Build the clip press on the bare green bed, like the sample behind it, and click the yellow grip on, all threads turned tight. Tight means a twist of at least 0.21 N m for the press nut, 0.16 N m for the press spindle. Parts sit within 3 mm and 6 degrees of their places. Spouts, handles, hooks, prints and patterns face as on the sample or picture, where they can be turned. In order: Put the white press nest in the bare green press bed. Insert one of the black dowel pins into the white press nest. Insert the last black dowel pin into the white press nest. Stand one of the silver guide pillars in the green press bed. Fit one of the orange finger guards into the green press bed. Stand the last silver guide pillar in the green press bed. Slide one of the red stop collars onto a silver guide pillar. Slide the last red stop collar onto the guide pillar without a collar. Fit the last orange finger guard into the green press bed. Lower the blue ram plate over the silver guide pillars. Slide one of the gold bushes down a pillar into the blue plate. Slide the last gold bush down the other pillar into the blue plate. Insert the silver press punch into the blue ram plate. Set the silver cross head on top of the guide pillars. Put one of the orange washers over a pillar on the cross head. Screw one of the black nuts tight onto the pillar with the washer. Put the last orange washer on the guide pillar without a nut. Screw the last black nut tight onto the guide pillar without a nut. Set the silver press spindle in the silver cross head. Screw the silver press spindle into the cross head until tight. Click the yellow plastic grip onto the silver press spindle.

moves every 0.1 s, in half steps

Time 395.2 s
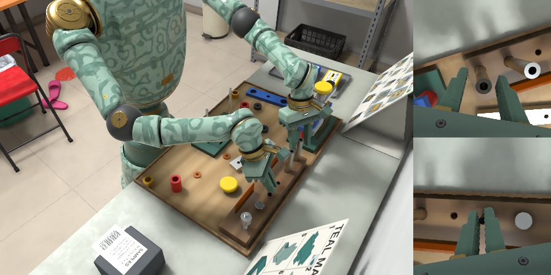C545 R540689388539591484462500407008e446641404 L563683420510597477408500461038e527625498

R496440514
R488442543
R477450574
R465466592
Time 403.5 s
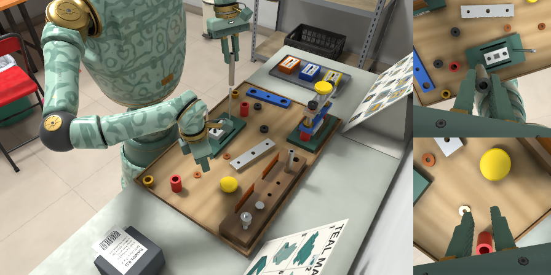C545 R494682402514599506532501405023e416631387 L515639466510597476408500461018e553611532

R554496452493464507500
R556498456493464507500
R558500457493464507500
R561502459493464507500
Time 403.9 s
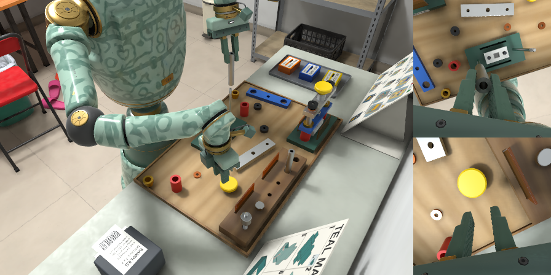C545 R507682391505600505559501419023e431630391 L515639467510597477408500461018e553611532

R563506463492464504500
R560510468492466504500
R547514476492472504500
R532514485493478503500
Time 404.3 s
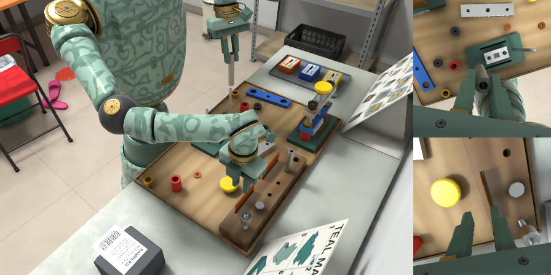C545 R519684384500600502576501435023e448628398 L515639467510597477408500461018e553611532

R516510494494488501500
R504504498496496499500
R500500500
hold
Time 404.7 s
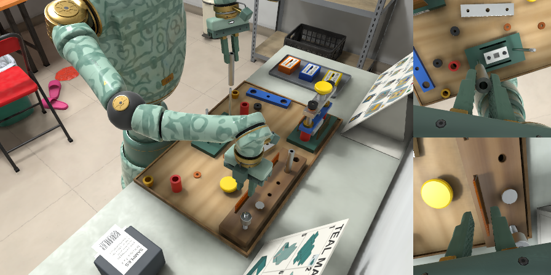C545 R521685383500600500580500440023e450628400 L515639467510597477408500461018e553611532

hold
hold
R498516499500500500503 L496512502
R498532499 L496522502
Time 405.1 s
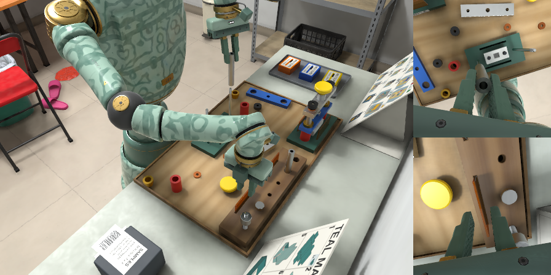C545 R521687383500600500580500440025e451628401 L515640467510597476408500461018e553611532

R499536502 L499520502
R500530500 L499510502
R498518499 L497506501
L497510501
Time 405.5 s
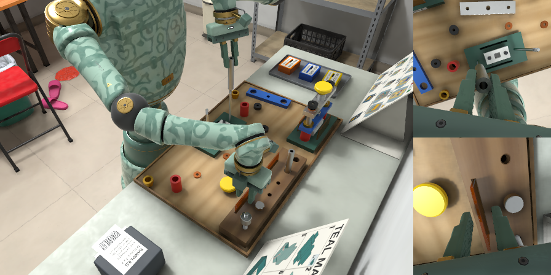C545 R521693383499600500580500440026e451631402 L515644467510597477408500461018e552614532

L499522502e495530504
L499536502
L499556502
L499572502
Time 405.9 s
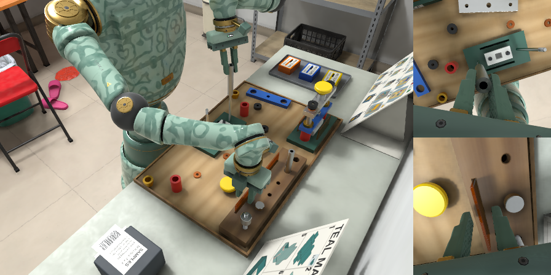C545 R520693383500600500580500440026e451631403 L514651467510597476408500461018e551622533

L500580500e479580517
L500592500
L500598500
L500596500
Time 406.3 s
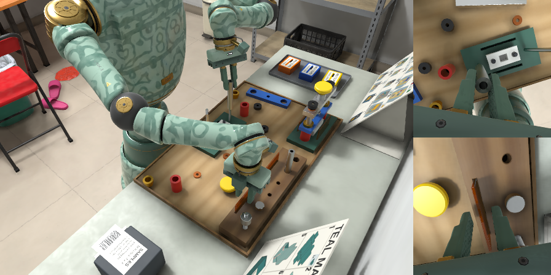C545 R520693383500600500580500440026e451631403 L514666467511596476408501461018e547636537

L500584500e466574526
L500568500
L500552500
L500540500
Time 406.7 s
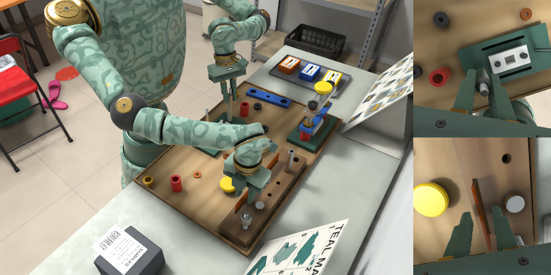C545 R520693383500600500580500440026e451631402 L514678467511596476408500461018e542646540

L500534500
L500530500
hold
hold
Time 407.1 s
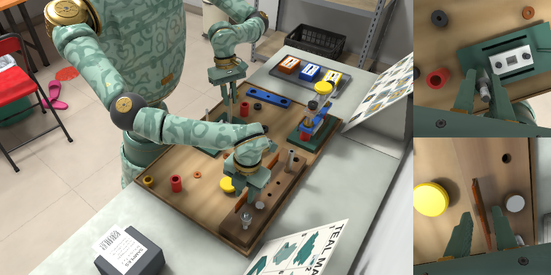C545 R520693383500600500580500440026e451631402 L514680467511596476408500461018e541648541

L500514500
L499504502
L499502502
hold
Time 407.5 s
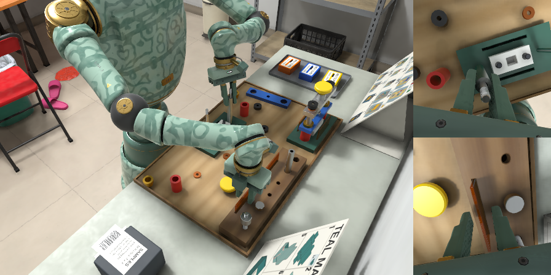C545 R521693383500600500580500440026e451631402 L514680467511596476408500461018e541648541

R499498502
hold
R499500502500500500473 L500504500502500501536
hold
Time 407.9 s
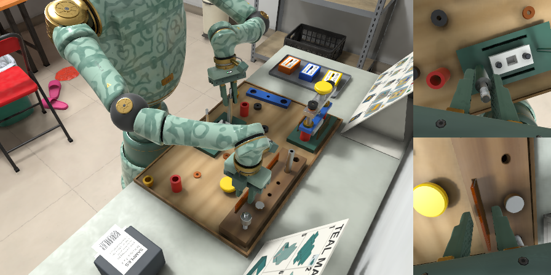C545 R521693383500600500580500440026e451631402 L514680467511596476408500461023e541648541

L500498500
hold
hold
hold
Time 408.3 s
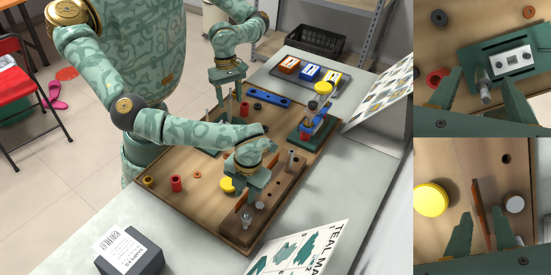C545 R520693383500600500580500440022e451631402 L515680467510597476408500461054e541648541

hold
hold
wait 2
R500496500 L499498504502500501500
R500480500 L494490520505500503500
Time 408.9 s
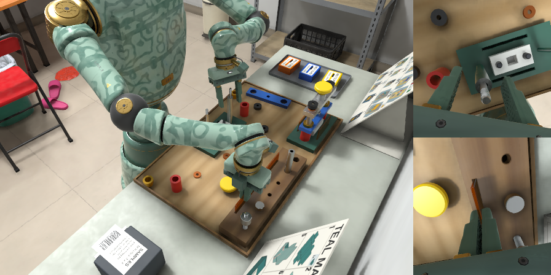C545 R521693383500600500580500440003e451631402 L515680467510597477408500461054e541647541

R501462503 L491482539509498504500
R502456511 L497478563513494506500
R506462523 L511480577519488508500e530460542
R512468551 L536492572521482509500e524468550
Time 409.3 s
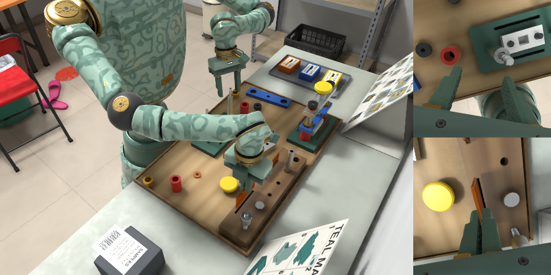C545 R521685385500600499580500440003e450628401 L515676479507599486410500457054e546641547

R517470579 L560506554519478511500
R514474598 L575518528517478511500
R507476608 L578522506513478509500
R497482613 L561526495509482504500
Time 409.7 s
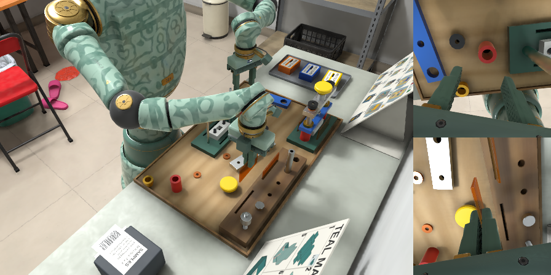C545 R524680404500600499580499440003e452628401 L529679486500600498418499443054e549637555

R488484612 L542524492504486501500
R478488613 L521516494
R471490613
R461494609
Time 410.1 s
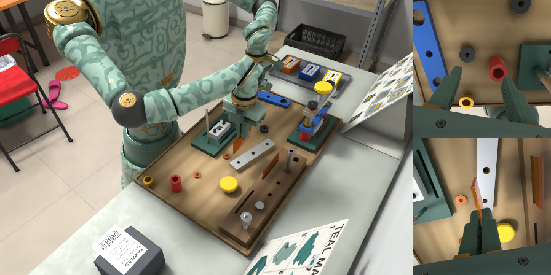C545 R520677428500600499580499440003e453628402 L535683485500600501422500438054e548638554

R452500605
R443508599
R437516595
R433528585e496526509
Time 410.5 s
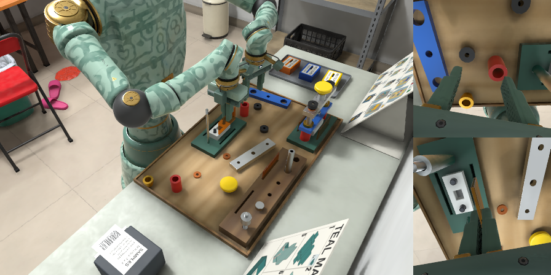C545 R509678449500600499580499440003e453629403 L535683485500600500421500438054e548638554

R434540574
R450548550
R469546528
R486530510
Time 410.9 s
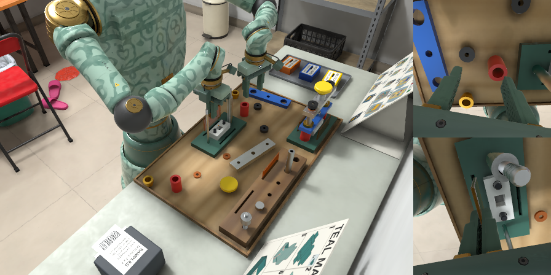C545 R499686459500600499580500440003e451636405 L535683485500600500421500438054e548638554

hold
R500500500
hold
R499500502
R498502499499500502500
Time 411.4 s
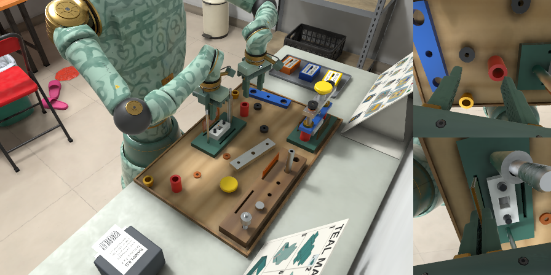C545 R498689460500600499580500440003e451637406 L535683485500600500421500438054e548638554

R498504499495500504500
R498506499495500504500
R500506500495500504500
R500508500495500504500
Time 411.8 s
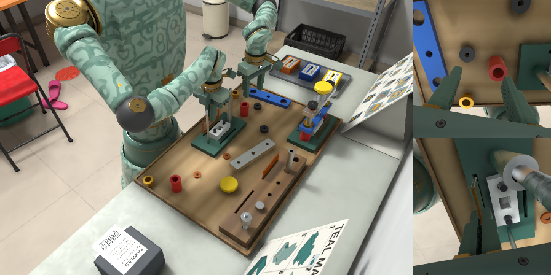C545 R498691460497600496580500440003e453636407 L535683485500600500421500438054e548638554

R502508501495500504500
R501506503
R499504504499500502500
R501504506
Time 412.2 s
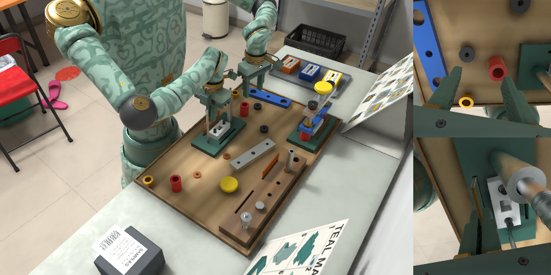C545 R498692460495600494580501440003e454636408 L535683485500600500421500438054e548638554

R504502505
R503500502501500498500
R500502500503500495500
R498504499507500493500
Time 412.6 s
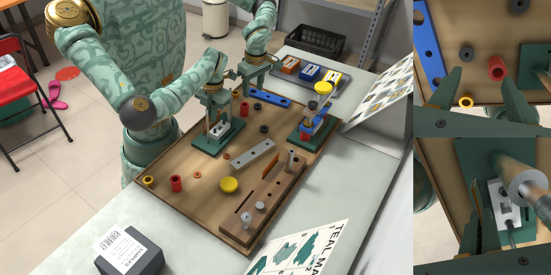C545 R499693461497600495580500440003e454637408 L535683485500600500421500438054e548638554

R498506499509500494500
R498510499508500496500
R498512499505500496500
R498510499
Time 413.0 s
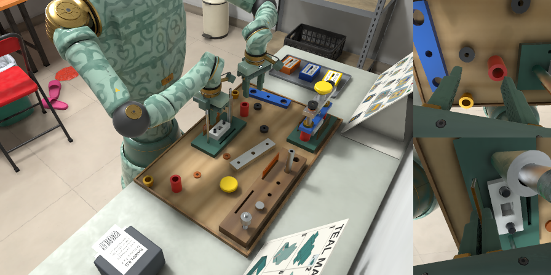C545 R498694460500600500580500440003e449641407 L535683485500600500421500438054e548638554

R498508499
hold
hold
R500504500500500500525
R500500500
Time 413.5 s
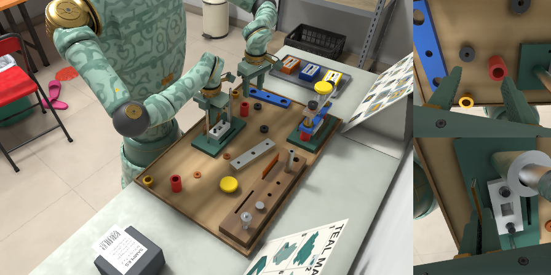C545 R498695460500600500580500440011e449641407 L535683485500600500421500438054e548638555

hold
R499494502
R499476502501500498500e499494497
R500460500504500498500
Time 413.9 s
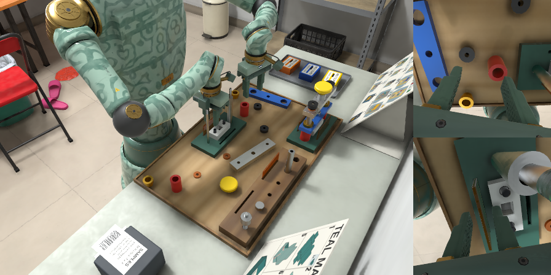C545 R498693460500600500580500440028e449640407 L535683485500600500421500438054e548638554

R499458497
R500464493503500499500
R511466476504500498500
R522466460505502496500
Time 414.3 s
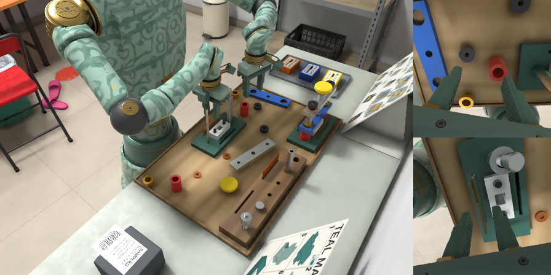C545 R499685458502600503580501440028e449635403 L535683485500600500421500438054e548638555

R542466444504514493500
R560468435506524494500
R573470431506532494500e503488495
R575474430504534493500
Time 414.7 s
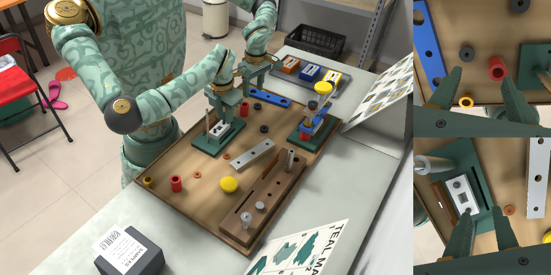C545 R509679447506600507572501431028e448631400 L535683485500600500421500438054e548638555

R576478433506534492500
R578480434504534491500
R580484433504534491500
R582486435504534491500
